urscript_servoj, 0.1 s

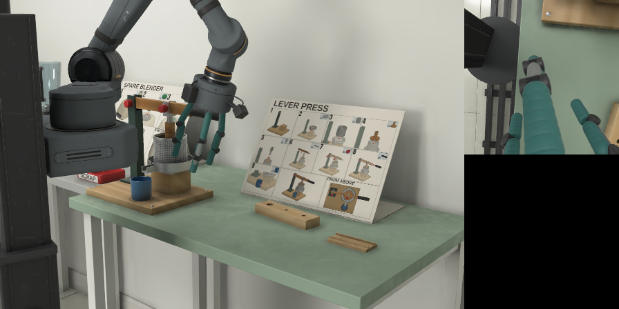R joints -59 101 25 122 -11 60 144, 318 -1 168, -18 25 -95, 45 88 14, 82. Torso joints 801. Base. Camera -324 -1205 484, 52 83 -22, 85 -53 0
servoj([-1.0252, 1.7629, 0.4333, 2.1226, -0.2000, 1.0422, 2.5134])
rq_move(91)
set_torso([0.801])
set_base([0.000, 0.000, 0.0000])

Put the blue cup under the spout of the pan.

servoj([-0.9004, 1.7055, 0.4871, 2.0148, -0.2914, 1.1163, 2.3710])
set_base([0.000, 0.000, -0.0004])
